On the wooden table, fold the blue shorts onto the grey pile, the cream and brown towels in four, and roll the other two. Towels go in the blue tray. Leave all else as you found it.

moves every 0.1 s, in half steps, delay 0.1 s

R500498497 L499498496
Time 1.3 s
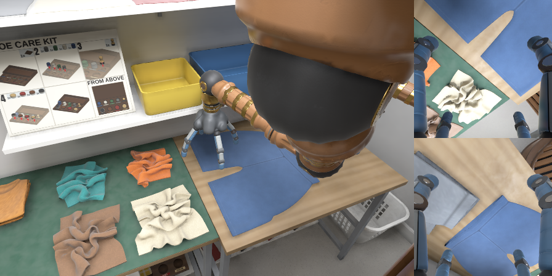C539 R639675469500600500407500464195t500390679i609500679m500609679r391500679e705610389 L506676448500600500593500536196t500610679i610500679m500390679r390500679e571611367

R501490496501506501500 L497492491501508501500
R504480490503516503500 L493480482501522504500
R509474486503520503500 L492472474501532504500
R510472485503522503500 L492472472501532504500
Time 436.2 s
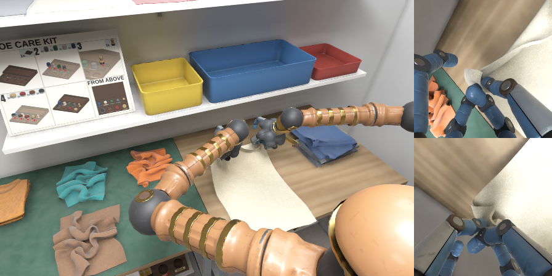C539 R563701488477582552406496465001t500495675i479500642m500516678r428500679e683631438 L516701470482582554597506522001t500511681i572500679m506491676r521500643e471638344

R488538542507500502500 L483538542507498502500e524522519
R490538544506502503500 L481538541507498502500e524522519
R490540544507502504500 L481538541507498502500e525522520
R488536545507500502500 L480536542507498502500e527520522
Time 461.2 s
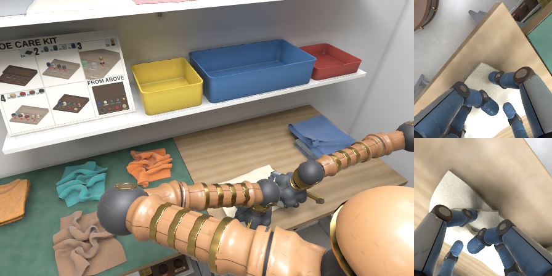C539 R577725424487593535406500465035t500473679i479500642m500527679r428500679e685647432 L540725395491596526406501465035t500527679i479500642m500472679r428500679e460620334

R501502499
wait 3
L501502499
L501504499
hold
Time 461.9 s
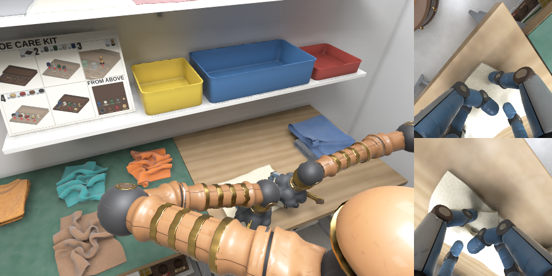C539 R577725424487593535406500465035t500473679i479500642m500527679r428500679e685647432 L540726395491596526406501465035t500527679i479500642m500472679r428500679e460621334

hold
Lt500493500m500507500
hold
Lm500507500
hold
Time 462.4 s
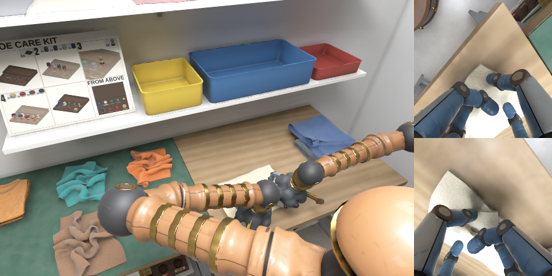C539 R577725424487593535406500465035t500473679i479500642m500527679r428500679e685647432 L540726395491596526406501465024t500521679i479500642m499477679r428500679e460621334

hold
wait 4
Rt500507500m500493500
hold
Rm500493500
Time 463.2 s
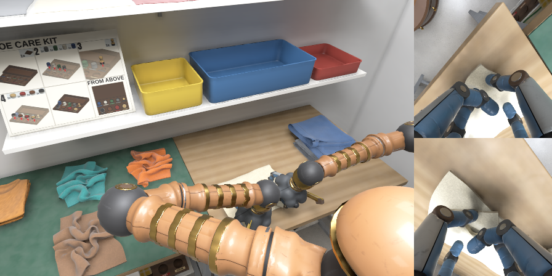C539 R577725424487593535406500465029t500476679i479500642m500525679r428500679e685647432 L540726395491596526406501465021t500520678i479500642m499479679r428500679e460621334

hold
hold
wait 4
Lt500485495m501513494
hold
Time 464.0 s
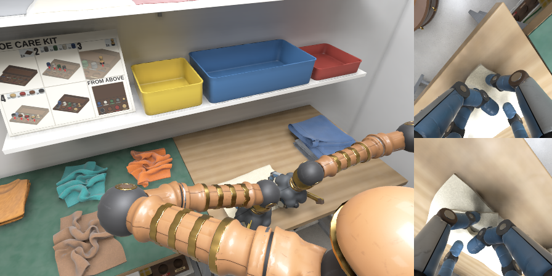C539 R577725424487593535406500465022t500479679i479500642m500521679r428500679e685647432 L540726395491596526406501465021t500520678i479500642m499479679r428500679e460621334

Lt500484494m501513494
Lt500485493m501512494
hold
Lt500487493
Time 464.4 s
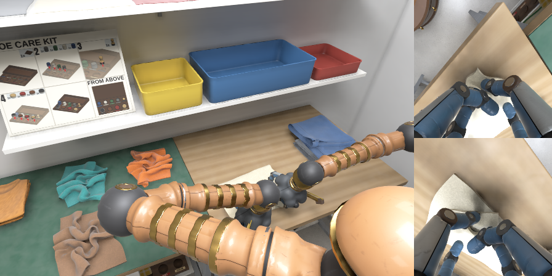C539 R577725424487593535406500465022t500479679i479500642m500521679r428500679e685647432 L540726395491596526406501465004t500507676i479500642m499485677r428500679e460621334

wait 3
Rt500516495m500487494
hold
Rt500516494m500487494
Rt500514493m500489495
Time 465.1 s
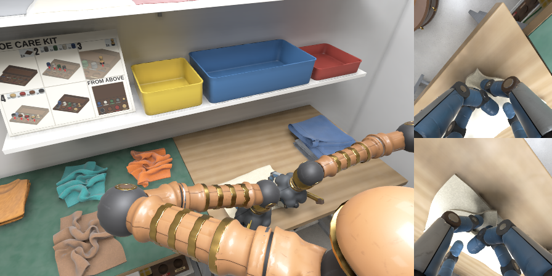C539 R577725424487593535406500465003t500491676i479500642m500514676r428500679e685647432 L540726395491596526406501465003t500507676i479500642m499484678r428500679e460621334

Rm500489495
hold
Rm500488493
R501498499m500487493
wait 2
R506484503499490499500m500487492 L500484508
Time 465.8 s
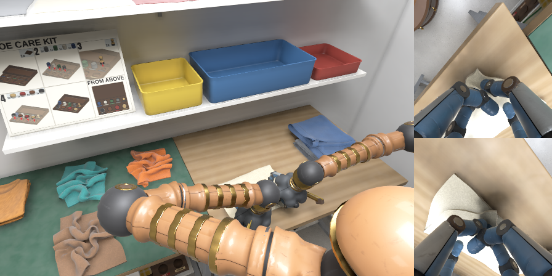C539 R577725424487593535406500465000t500496674i479500642m500511676r428500679e685647432 L540726395491596526406501465003t500507676i479500642m499484678r428500679e460621334

R511468509497480497500m500486492 L497468517497500500500
R514464511496478499500 L497462520
R513464510496478499500 L497462520499500499500
R511464509496478499500m500486491 L496462518499500499500
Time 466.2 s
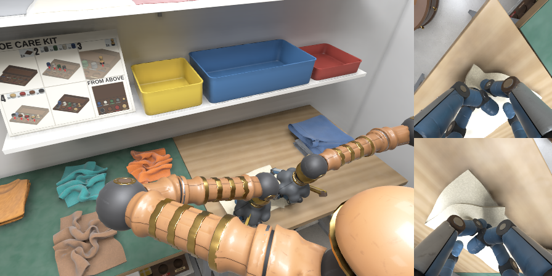C539 R579720425484594532411501454000t500496674i479500642m500510676r428500679e689642434 L540721398491596525406500465003t500507676i479500642m499484678r428500679e459617335

R511464509496478499500e524454510 L496462518497500500500
R511464509496478499500 L497462520
R511464511496478499500 L495464521
R507466521494480497500 L493466527499500499500e504472510
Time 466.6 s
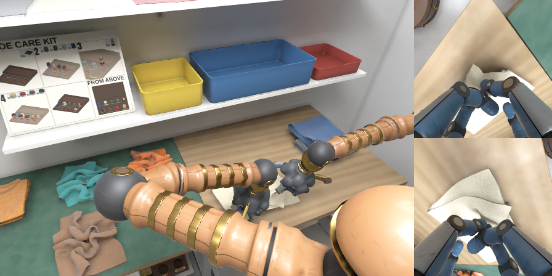C539 R581712427481595526420500439000t500496675i479500642m500510676r428500679e694632436 L539712402492597523406500465003t500507676i479500642m499484678r428500679e459610336

R501466530496482496500 L494466534e507470516
R501468533496484496500 L492468538500500500500
R501468533496486496500 L492468538
R501466533497484497500 L492468538
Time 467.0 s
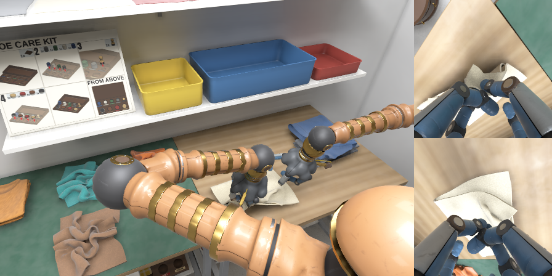C539 R582705433480596520430500428000t500496675i479500642m500510676r428500679e697623437 L537705410492597523406501465003t500507676i479500642m499484678r428500679e460604339

R501468533497484497500 L492466538
R501468533496484496500 L491466537
R500468534496484496500 L492468538
R500468531497484497500 L494468537e511482517
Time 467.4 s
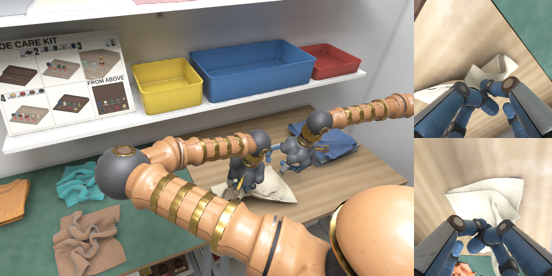C539 R582698441481597515440500420000t500496675i479500642m500510676r428500679e698616438 L534698418492597523406501465003t500506676i479500642m499484678r428500679e461600341

R501468530497486497500e496472504 L494470534e510482516
R501480518497492497500 L497480520e507488510
Le503498506
L500500497
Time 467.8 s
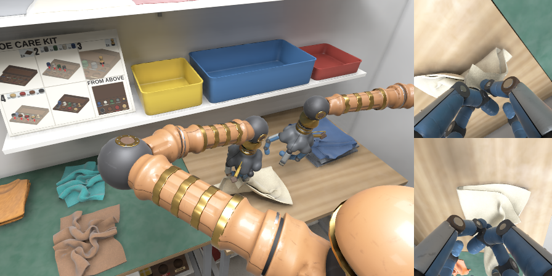C539 R581692447482598510448500415000t500496675i479500642m500510676r428500679e698611439 L533692426492597523406501465003t500506676i479500642m499484678r428500679e463595344

hold
hold
hold
hold
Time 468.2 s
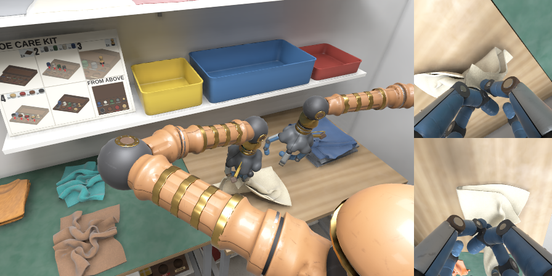C539 R581692447482598510448500415000t500496675i479500642m500510676r428500679e697610439 L533692426492597523406501465003t500506676i479500642m499484678r428500679e463596344

hold
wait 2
R504504487503506503500 L502510482
R506510477504514504500 L503520466
R506514475504516504500 L503524460
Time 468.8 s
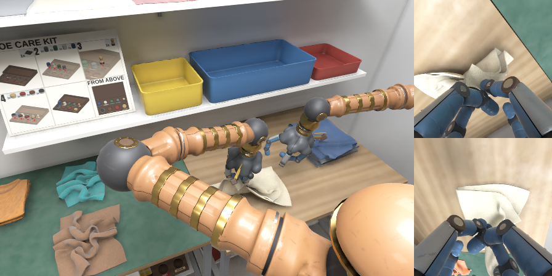C539 R582693445481597512445500417000t500496675i479500642m500510676r428500679e698611439 L533694423492597523406501465003t500506676i479500642m499484678r428500679e462596343

R505514473503516503500 L502526462
R505512473503516503500 L503526460
R503512475504516504500 L503526460e492512489
R505512476504516504500 L503526460
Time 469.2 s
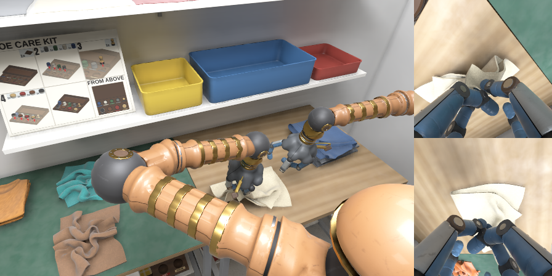C539 R582696440480597517435500424000t500496675i479500642m500510676r428500679e699615438 L534700415492597523406501465003t500506676i479500642m499484678r428500679e460600339

R506512475504516504500 L503524460
R506512475504516504500 L502524462
R503514475503516503500e492514500 L502524462
R500514477504518504500e486516500 L502528465
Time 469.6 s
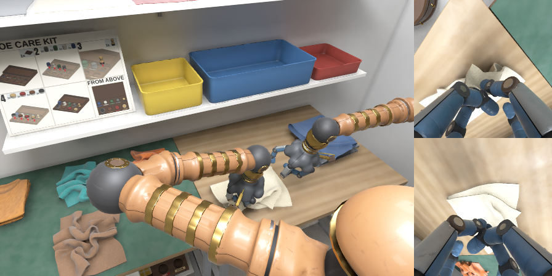C539 R584699435480595523425500433000t500496675i479500642m500510676r428500679e700620437 L534706406492597523406501465003t500506676i479500642m499484678r428500679e458604335

R496514476507520504500e480526500 L502532470
R496516476507522504500 L502532473
R496516476507522504500 L502530473
R497516477508522503500 L503532472
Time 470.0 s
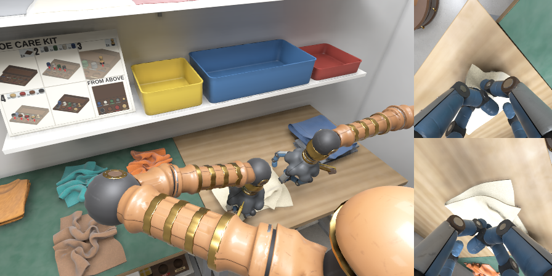C539 R583703431481593530416500446000t500496675i479500642m500510676r428500679e696625437 L534713400492597523406501465003t500506676i479500642m499484678r428500679e457609332

R496516476507522502500 L503532472
R496516476506522503500 L503532472
R496514479507520504500 L502530473
R499508487506512503500 L500516483
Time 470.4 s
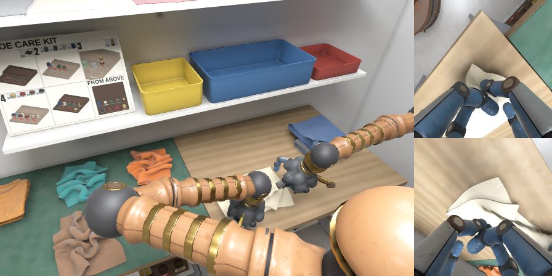C539 R582707426484591538408500461000t500496675i479500642m500510676r428500679e690632437 L535721394492597523406501465003t500506676i479500642m499484678r428500679e457615329

hold
R501500499
hold
Lt500505499m501493500
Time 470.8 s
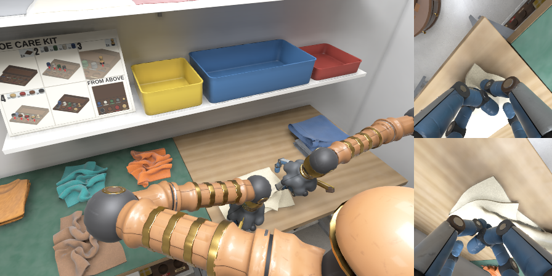C539 R581707425485590540407500465000t500496675i479500642m500510676r428500679e688634436 L534722393492597523406501465003t500506676i479500642m499484678r428500679e456616328

Lt500509500
Lt500509500m501493500
Lt500510500m500493500
Lt500512501m500492500
